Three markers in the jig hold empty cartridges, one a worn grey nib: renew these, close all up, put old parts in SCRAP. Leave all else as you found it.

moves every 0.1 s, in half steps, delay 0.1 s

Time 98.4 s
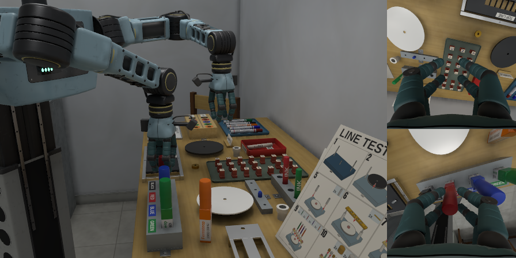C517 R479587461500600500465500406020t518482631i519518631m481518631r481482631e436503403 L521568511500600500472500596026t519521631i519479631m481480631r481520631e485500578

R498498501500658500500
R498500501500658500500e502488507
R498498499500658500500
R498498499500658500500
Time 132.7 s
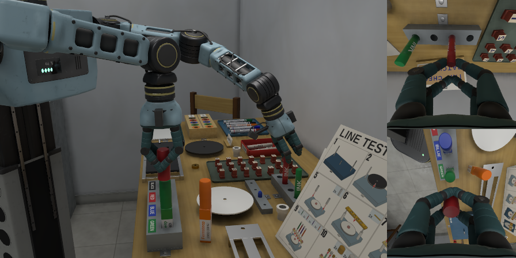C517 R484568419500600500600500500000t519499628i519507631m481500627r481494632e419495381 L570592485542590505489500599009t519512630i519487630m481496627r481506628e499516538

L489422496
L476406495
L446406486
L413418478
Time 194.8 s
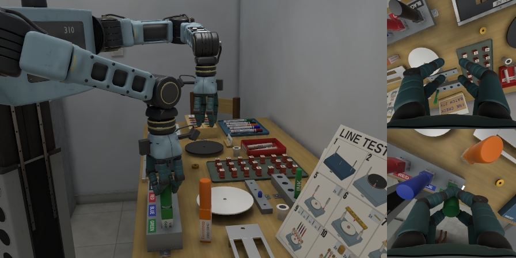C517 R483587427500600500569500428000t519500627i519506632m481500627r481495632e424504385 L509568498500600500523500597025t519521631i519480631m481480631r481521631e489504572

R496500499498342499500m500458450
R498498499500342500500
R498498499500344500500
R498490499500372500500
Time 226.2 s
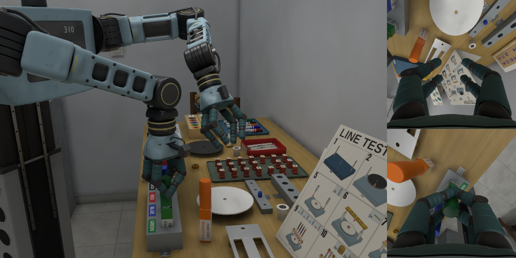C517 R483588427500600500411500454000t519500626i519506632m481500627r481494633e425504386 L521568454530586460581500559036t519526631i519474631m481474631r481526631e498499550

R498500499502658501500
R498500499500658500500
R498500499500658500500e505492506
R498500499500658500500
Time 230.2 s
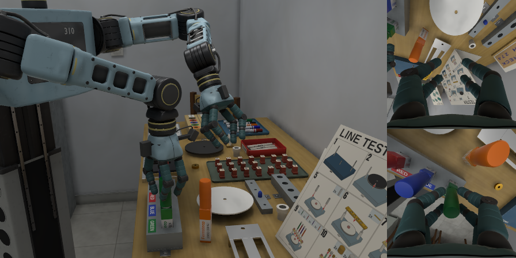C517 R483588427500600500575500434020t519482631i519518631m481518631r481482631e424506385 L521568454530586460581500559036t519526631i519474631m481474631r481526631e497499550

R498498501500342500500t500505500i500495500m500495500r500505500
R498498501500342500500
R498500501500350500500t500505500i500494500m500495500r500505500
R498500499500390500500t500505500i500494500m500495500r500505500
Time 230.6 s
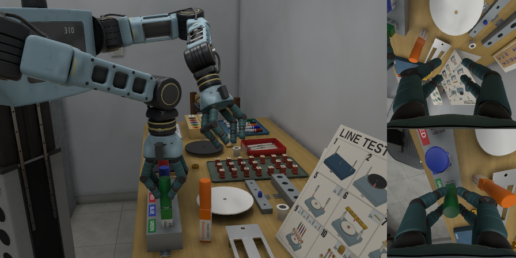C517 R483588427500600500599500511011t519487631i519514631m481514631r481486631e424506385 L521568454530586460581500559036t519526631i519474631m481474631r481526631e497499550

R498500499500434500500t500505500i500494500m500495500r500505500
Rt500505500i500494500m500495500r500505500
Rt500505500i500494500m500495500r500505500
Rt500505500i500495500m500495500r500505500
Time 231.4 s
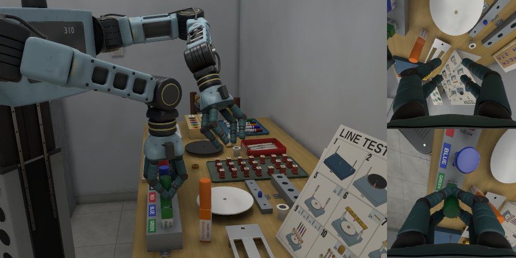C517 R483588427500600500594500534000t519497629i519504630m481505630r481495630e424506385 L521568454530586460581500559036t519526631i519474631m481474631r481526631e497499550

R498498499500628500500t499534469i500453443m500454445
R498498501500648500500t499533471i500453443m500456447r500545446
R498498501500654500500
R498498501500658500500
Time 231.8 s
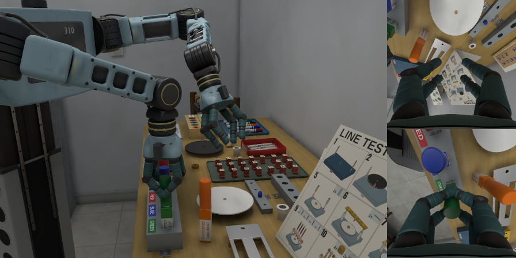C517 R483588427500600500593500464000t519499628i519505631m481503629r481497629e424506385 L521568454530586460581500559036t519526631i519474631m481474631r481526631e497499550

R498500499500658500500i500452441e504496501
R498500499500658500500
R498498499500658500500m500456447
R498498501500658500500
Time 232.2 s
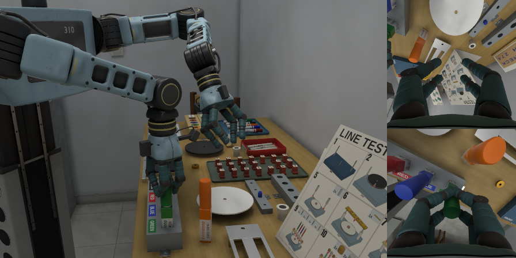C517 R483588427500600500536500407000t519499628i519506631m481502629r481497629e424505385 L521568454530586460581500559036t519526631i519474631m481474631r481526631e498498550

R498498501500658500500e503492505
R496498501500658500500
R496498499500658500500t499530474
R498498499500658500500
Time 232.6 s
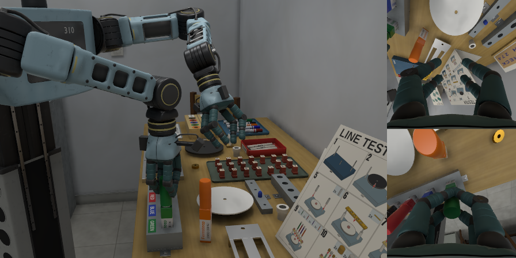C517 R483588427500600500455500411000t519501626i519506631m481503629r481496630e425504386 L521568454530586460581500559036t519526631i519474631m481474631r481526631e497499550

R498500499500658500500
R498500501500658500500m500457448
R498498501500658500500m500457449r500546445
R498498501500658500500r500546444e505492506
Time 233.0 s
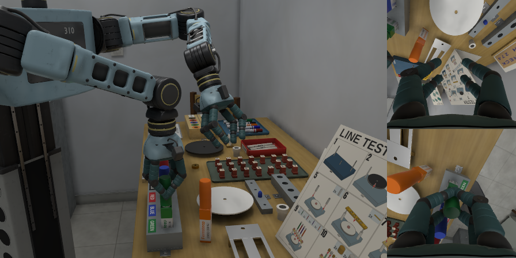C517 R483588427500600500403500474000t519501626i519506632m481501628r481495630e425504386 L521568454530586460581500559036t519526631i519474631m481474631r481526631e497499550

R498498499502658501500i500451439
R498498499502658501500
R498498499500658500500
R498498499500658500500
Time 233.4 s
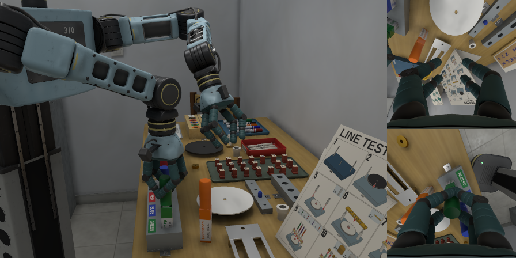C517 R483588427500600500416500554000t519501626i519507632m481501628r481495631e425502386 L521568454530586460581500559036t519526631i519474631m481474631r481526631e497499550

R498498501500658500500r500547443
R496498501500658500500
R496500501502658501500e505492506
R496500499502650501500i500451440m500457450r500547443
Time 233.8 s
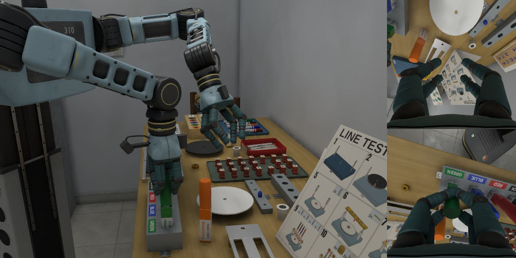C517 R483588427500600500484500599000t519501626i519507632m481502628r481494631e425502386 L521568454530586460581500559036t519526631i519474631m481474631r481526631e497499550

R498498499502610501500t499521484i500457459m500465467r500540461
R498498499500566500500t499500498i500483487m500490492r500515488
Rt499483504i500508498m500513502r500491499
Rt499482505i500511499m500516503r500489500
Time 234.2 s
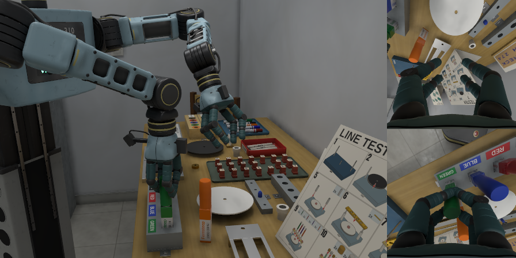C517 R483588427500600500531500595000t519497626i519508631m481503627r481492630e425501387 L521568454530586460581500559036t519526631i519474631m481474631r481526631e497499550

hold
Rt500492502i500508501m500512503
Rt500498501m500508502
R498498501500492500500i500501500m500503500
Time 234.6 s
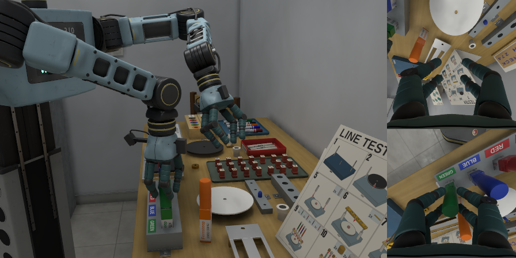C517 R483588427500600500532500595020t519482631i519518631m481518631r481483631e426500387 L521568454530586460581500559036t519526631i519474631m481474631r481526631e497499550

R498498501500454500500m500499500
R498498499500408500500m500498500
R498500499500372500500
R498500499500352500500
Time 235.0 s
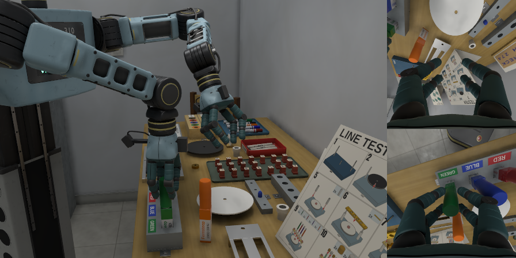C517 R483588427500600500497500600020t519482632i519518631m481518631r481482631e425501387 L521568454530586460581500559036t519526631i519474631m481474631r481526631e497499550

R498500499501346498500
R498498499501344498500
R496498499499342498500e502504501
R496498501498342499500
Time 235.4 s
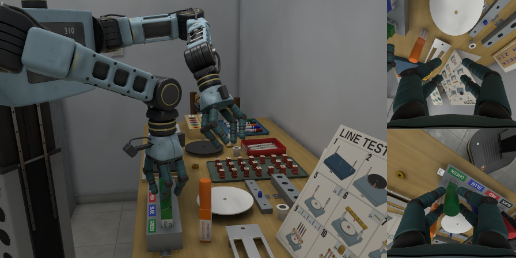C517 R483588427500600501425500566020t519482632i519518631m481518631r481482631e425503386 L521568454530586460581500559036t519526631i519474631m481474631r481526631e497499550

R498498501498342499500
R498500501500342500500
R498500499500342500500
R498500499501342498500
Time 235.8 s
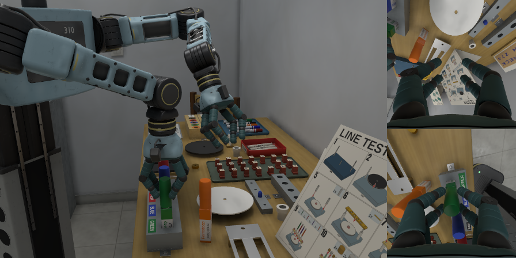C517 R483588427500600500401500488020t519482632i519518631m481518631r481482631e425503386 L521568454530586460581500559036t519526631i519474631m481474631r481526631e497499550

R498498499501342498500
R496498501501342498500
R498498501500342500500e501500502
R498498499498342499500
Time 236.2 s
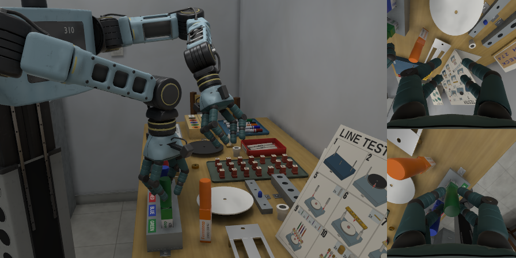C517 R483588427500600501442500418020t519482632i519518631m481518631r481482631e424505385 L521568454530586460581500559036t519526631i519474631m481474631r481526631e497499550

R498500499498342499500
R498500499500342500500
R496500501500344500500
R498498499500344500500
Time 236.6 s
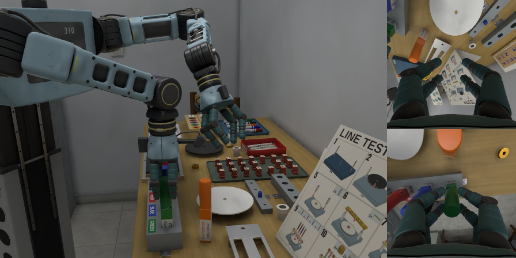C517 R483588427500600500522500402020t519482632i519518631m481518631r481482631e425505386 L521568454530586460581500559036t519526631i519474631m481474631r481526631e497499550

R498498499501342498500
R498498499501342498500
R498500499500342500500e501502498
R498500501500342500500t500506500i500495500m500494500r500505500
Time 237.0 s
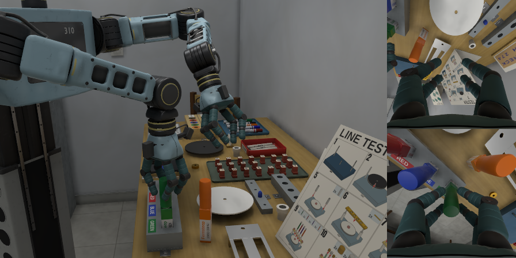C517 R483588427500600500587500451020t519482632i519518631m481518631r481482631e424506385 L521568454530586460581500559036t519526631i519474631m481474631r481526631e497499550

R498500501500342500500
R498498501500350500500t500506500i500495500m500494500
R498498499500388500500t500506500i500495500m500494500r500505500
Rt500506500i500495500m500494500r500505500
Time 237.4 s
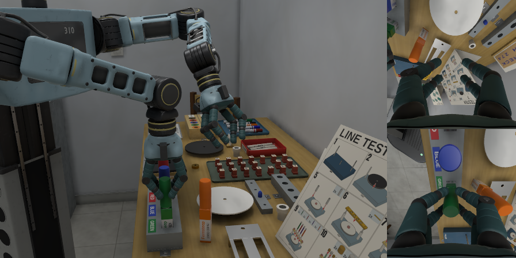C517 R483588427500600500595500531006t519490632i519512631m481511631r481488631e424506385 L521568454530586460581500559036t519526631i519474631m481474631r481526631e497499550

Rt500506499i500495500m500494499r500505500
Rt500505499i500495500m500494499r500505500
Rt500501499i500495500m500499499r500505500
Rt500502499i500499499m500498499r500501499
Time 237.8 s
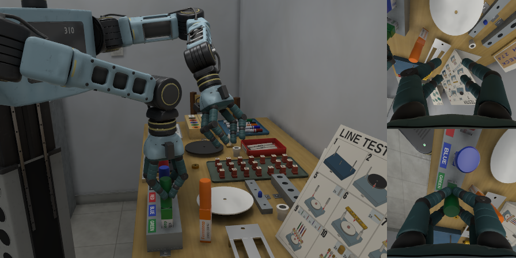C517 R483588427500600500592500538000t519493631i519508631m481508631r481492631e424506385 L521568454530586460581500559036t519526631i519474631m481474631r481526631e497499550

R496500501500508500500t500517491i500476486m500475486r500524486
R496500501500546500500t500531478i500459464m500457463r500541464
R496498501500592500500t500538466i500453444m500452443r500547445e504496501
R498498499500628500500t499536467
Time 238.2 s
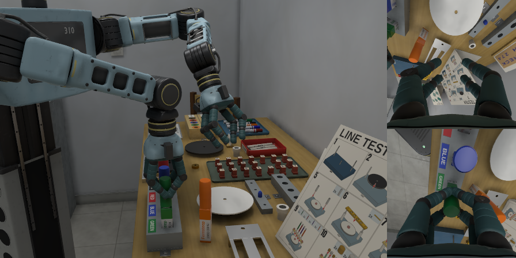C517 R483588427500600500598500521000t519498629i519505630m481504630r481495630e424506385 L521568454530586460581500559036t519526631i519474631m481474631r481526631e497499550

R498498499500646500500t499533469i500455446m500454444
R498498501500654500500t499532471
R498498501500656500500
R498498501500658500500e504496501
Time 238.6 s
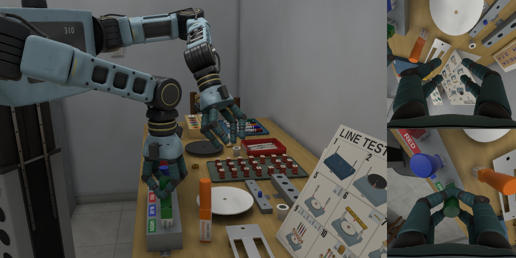C517 R483588427500600500584500446000t519499628i519506630m481504630r481495629e424506385 L521568454530586460581500559036t519526631i519474631m481474631r481526631e497499550

R498498501500658500500
R498498499500658500500i500454445
R498500499500658500500
R498500499500658500500t499529474e503494503 Le501500498
